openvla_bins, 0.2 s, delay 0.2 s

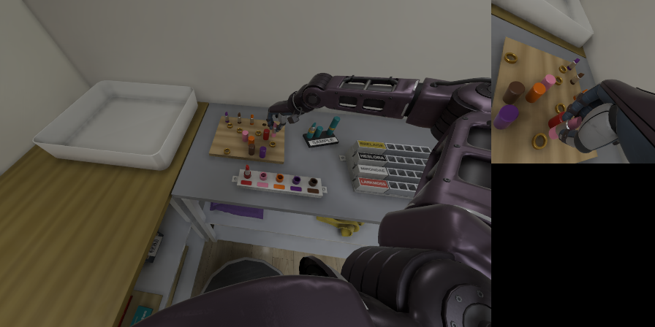R 102 -125 603, 0 57 82, -70 -58 41, 9, tips 13 29 104, 20 50 105, 5 50 105, -8 34 48, -18 35 43. Head -14 54. Camera 525, 0 -58 -81

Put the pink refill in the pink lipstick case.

118 156 110 128 118 114 0 128 128 128 128 128 128 128 128 128 127 129 128 128 128 128 128 128
